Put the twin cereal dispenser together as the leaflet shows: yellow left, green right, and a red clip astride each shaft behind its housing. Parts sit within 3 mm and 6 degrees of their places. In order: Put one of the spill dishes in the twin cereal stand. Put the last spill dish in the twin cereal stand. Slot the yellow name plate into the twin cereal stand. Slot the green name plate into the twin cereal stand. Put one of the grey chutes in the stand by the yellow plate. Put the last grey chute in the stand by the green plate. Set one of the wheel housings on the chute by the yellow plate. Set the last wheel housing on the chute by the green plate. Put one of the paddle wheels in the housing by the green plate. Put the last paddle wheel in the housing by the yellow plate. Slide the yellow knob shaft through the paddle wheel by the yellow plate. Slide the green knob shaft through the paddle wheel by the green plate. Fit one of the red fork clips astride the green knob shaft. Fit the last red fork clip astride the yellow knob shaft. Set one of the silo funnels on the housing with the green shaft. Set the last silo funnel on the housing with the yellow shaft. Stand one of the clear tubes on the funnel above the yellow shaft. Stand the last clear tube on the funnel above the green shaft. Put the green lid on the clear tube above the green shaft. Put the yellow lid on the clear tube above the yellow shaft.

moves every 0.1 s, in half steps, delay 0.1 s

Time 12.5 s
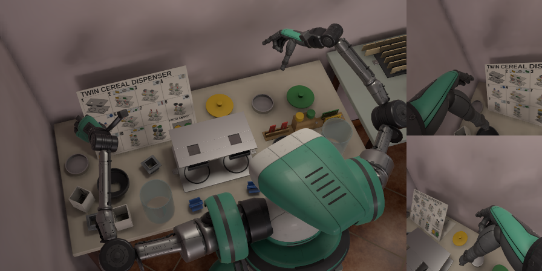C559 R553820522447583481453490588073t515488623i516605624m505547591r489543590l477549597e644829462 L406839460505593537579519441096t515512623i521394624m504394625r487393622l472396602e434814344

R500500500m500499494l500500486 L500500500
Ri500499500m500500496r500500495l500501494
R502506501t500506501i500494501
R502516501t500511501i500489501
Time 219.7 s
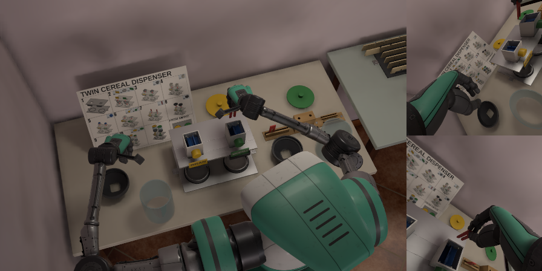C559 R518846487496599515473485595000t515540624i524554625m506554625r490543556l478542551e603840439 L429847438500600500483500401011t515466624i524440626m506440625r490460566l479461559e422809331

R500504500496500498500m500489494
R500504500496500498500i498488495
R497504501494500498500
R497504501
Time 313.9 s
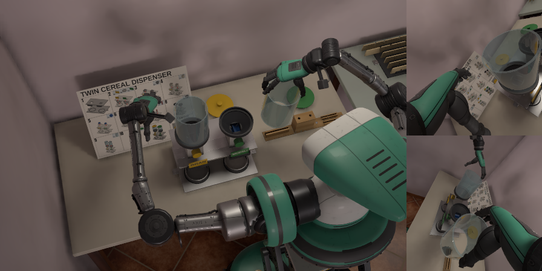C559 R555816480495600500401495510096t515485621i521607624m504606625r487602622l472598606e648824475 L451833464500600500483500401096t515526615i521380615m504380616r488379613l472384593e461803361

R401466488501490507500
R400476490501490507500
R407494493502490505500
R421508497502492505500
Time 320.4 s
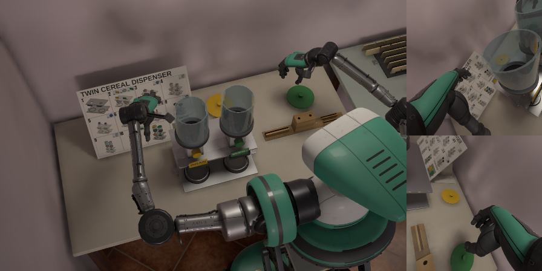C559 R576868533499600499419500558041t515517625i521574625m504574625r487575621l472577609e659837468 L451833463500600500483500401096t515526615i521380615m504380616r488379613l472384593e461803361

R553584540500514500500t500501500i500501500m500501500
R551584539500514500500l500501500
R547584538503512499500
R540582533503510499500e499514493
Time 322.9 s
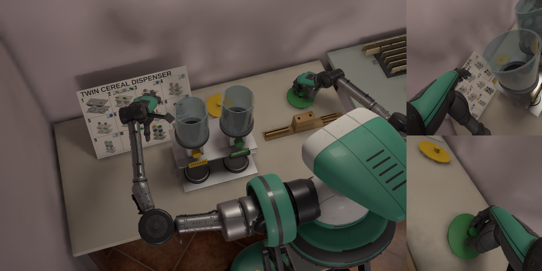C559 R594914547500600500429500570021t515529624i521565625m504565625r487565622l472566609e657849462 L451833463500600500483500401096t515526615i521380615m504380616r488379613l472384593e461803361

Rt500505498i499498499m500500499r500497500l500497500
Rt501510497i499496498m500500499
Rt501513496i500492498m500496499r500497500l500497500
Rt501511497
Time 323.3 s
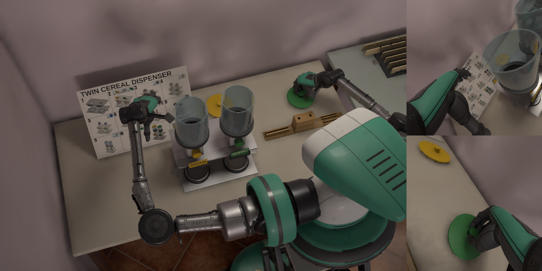C559 R594914547500600500429500570016t515533624i521564625m504564625r487560622l472562609e657849462 L451833463500600500483500401096t515526615i521380615m504380616r488379613l472384593e461803361

Ri500492498
Rt501509498
Rm500497499
Rm500496499r500499500
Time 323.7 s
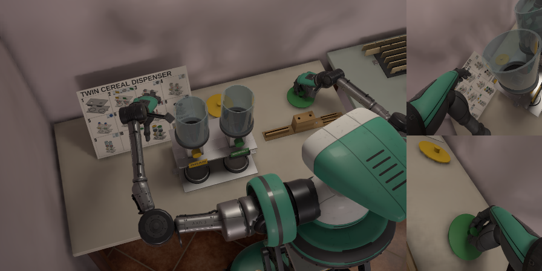C559 R594914547500600500429500570013t515534624i522562625m504563625r487558622l472560609e657849462 L451833463500600500483500401096t515526615i521380615m504380616r488379613l472384593e461803361

R501496498
R499478497
R497456497t501510497i499492498r500499500l501499500
R490432493501498498500
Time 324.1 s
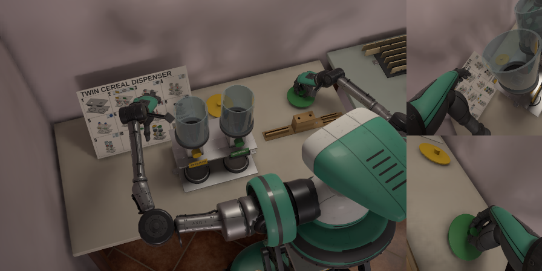C559 R594912547500600500429500570013t515533624i521562625m504562625r487558622l472560609e657849462 L451833464500600500483500401096t515526615i521380615m504380616r488379613l472384593e461803361

R479416482500494500500
R470404474500492500500
R463400469500490500500e516472513
R458400467500490500500e509470515
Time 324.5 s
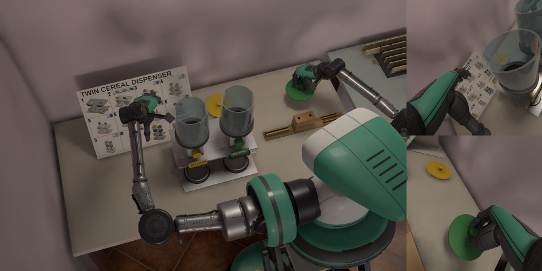C559 R589893542500600501426499567013t515533624i521562625m504562625r487557622l473559609e662845463 L451833463500600500483500401096t515526615i521380615m504380616r488379613l472384593e461803361

R455402463498488499500
R456402461498488499500
R456402461500488500500
R456402461500490500500
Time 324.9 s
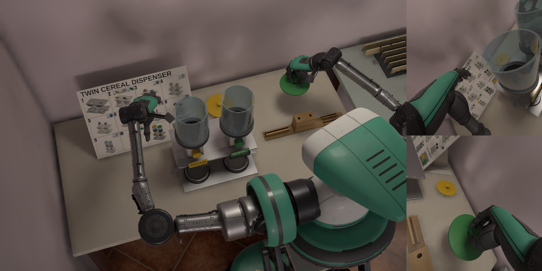C559 R579873535500600501421500561013t515534624i521562625m504562625r487557622l473559609e663839466 L451833463500600500483500401096t515526615i521380615m504380616r488379613l472384593e461803361

R455404459500490500500
R453406458500488500500
R453406458498488499500
R453406458498488499500
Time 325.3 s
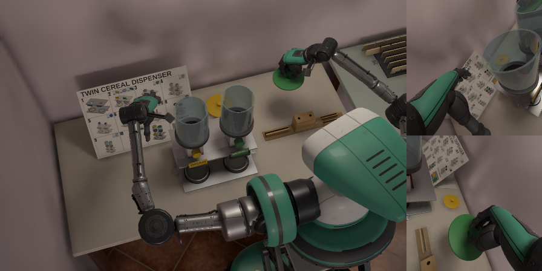C559 R570852526500600502416500554013t515534624i521562625m504562625r487557622l473559609e658834470 L451833463500600500483500401096t515526615i521380615m504380616r488379613l472384593e461803361

R453406458500488500500e463456521
R451408457500488500500
R450408455500486500500
R448412454497486501500
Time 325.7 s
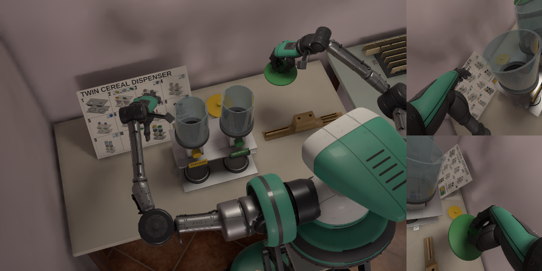C559 R559832516501600501411500546013t515534624i521562625m504562625r487557622l473559609e650825474 L451832463500600500483500401096t515526615i521380615m504380616r488379613l472384593e461803361

R446412453499484502500
R443416450500482500500
R439422445500480500500m501496498
R433434439500476500500
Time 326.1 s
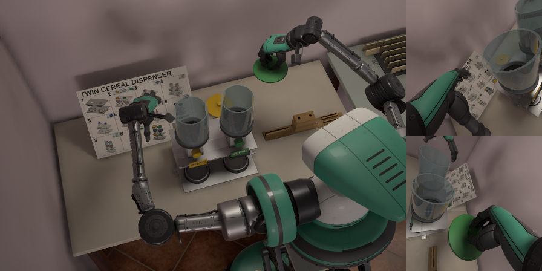C559 R547814506500600501406500535013t515534624i521562625m504562625r487557622l473559609e638815477 L451833464500600500483500401096t515526615i521380615m504380616r488379613l472384593e461803361

R428448434500472500500
R425466426499470502500
R425484422499468502500
R432502425499472502500
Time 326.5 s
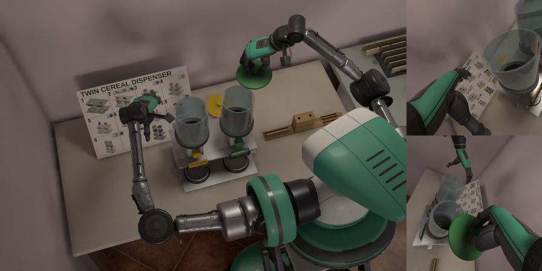C559 R532804491500600500401500514013t515533624i521562625m505562625r487557622l473559609e623807475 L451833463500600500483500401096t515526615i521380615m504380616r488379613l472384593e461803361

R444514432499478502500e464500489
R464524452499486502500
R482528475500492500500
R495522491
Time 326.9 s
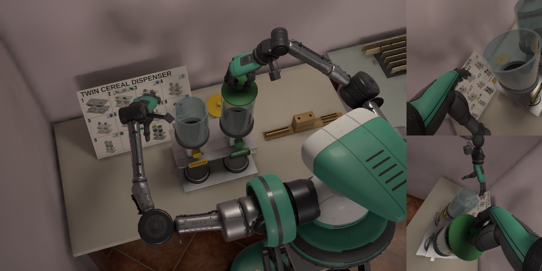C559 R521808478500600500400500500013t515533624i521562625m505562625r487557622l473559609e614807473 L450833463500600500483500401096t515526615i521380615m504380616r488379613l472384593e461803361

hold
hold
hold
R500498500499500502500
R503502499498500504500
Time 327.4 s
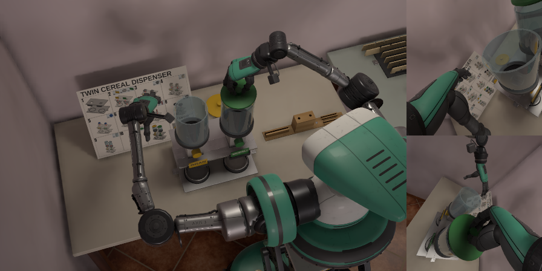C559 R521810478500600500400500499013t515533624i521562625m505562625r487557622l473559609e614809472 L451833463500600500483500401096t515526615i521380615m504380616r488379613l472384593e461803361

R503508497498500506500
R503510497499500506500
R503510499498500506500
R503510499498500504500
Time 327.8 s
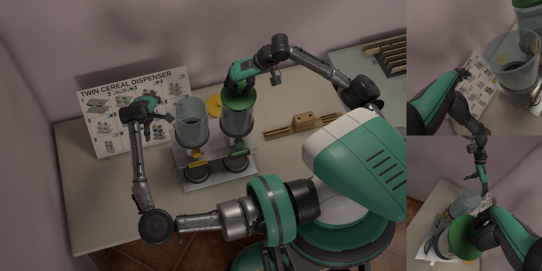C559 R521812477496600499400496499013t515533624i521562625m505562625r487557622l473559609e616811473 L451833463500600500483500401096t515526615i521380615m504380616r488379613l472384593e461803361

R501510498
R501508498499500502500
R500508500
R499510502
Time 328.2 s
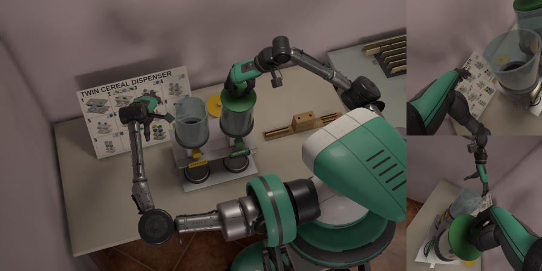C559 R521814477494600498400494499013t515533624i521562625m505562625r487557622l473559609e617814473 L451833463500600500483500401096t515526615i521380615m504380616r488379613l472384593e461803361

R500510500
R500508500
hold
hold
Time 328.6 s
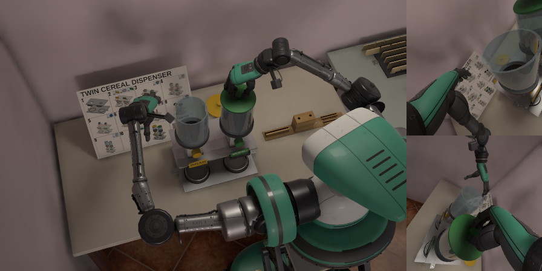C559 R521816477494600498400494499013t515534624i521562625m505562625r487557622l473559609e618815473 L451833463500600500483500401096t515526615i521380615m504380616r488379613l472384593e461803361

R500502500t501507499i500495499m500497499
Rt500502500i500499500m500499500
Rt500499500i500501500m500501500r500501500l500501500
Ri500502500m500502500r500502500l500502500
Rt500498500i500502500m500502500r500503500l500503500
Rt500498500i500503500m500503500r500503500l500503500
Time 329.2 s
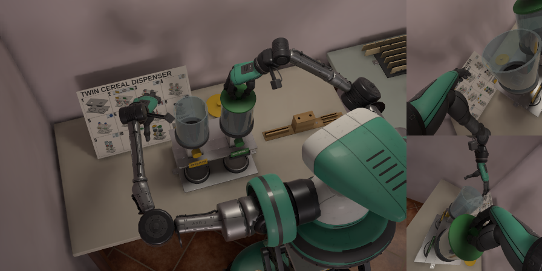C559 R521816477494600498400494499016t515532624i521563625m504563625r487558622l473560609e618815473 L451833463500600500483500401096t515526615i521380615m504380616r488379613l472384593e461803361

Rt500493500i500506500m500506500r500508500l500508500
Rt500492500i500507500m500506500r500511500l500510500
Rr500510500l500510500
Rt500496500m500502500
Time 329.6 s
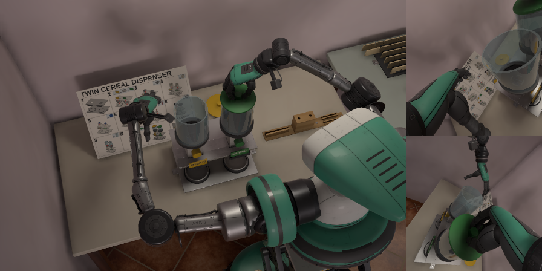C559 R521816477494600498400494499027t515526624i521569625m504569625r487566622l473568609e618815473 L451833463500600500483500401096t515526615i521380615m504380616r488379613l472384593e461803361

hold
hold
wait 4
R500496500
R500484500
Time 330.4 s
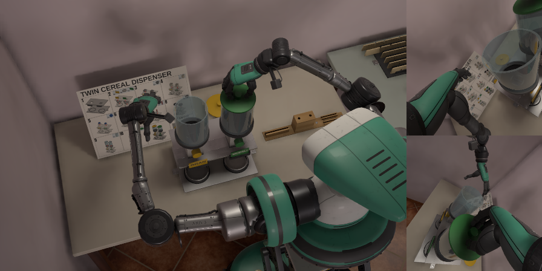C559 R521816477494600498400494499033t515523624i521571625m504571625r487572622l473574609e618815473 L451833463500600500483500401096t515526615i521380615m504380616r488379613l472384593e461803361

R500470500
R501464498
R504462502
R509462515500506500500
